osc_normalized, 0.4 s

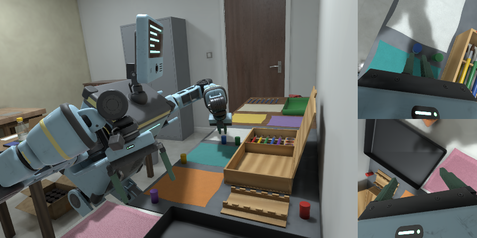R 435 -390 201, 33 0 -94, -72 -65 -25, 110. L 380 389 84, -9 54 -84, 98 17 1, 18. Base. Camera 759 -816 495, -45 86 -25, 89 44 -9

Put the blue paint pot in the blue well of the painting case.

[0.000, 0.000, 0.000, 0.000, 0.000, 0.000, -1.00, -0.007, 0.014, -0.014, 0.000, 0.000, 0.000, 0.21, 0.000, 0.000, 0.000]
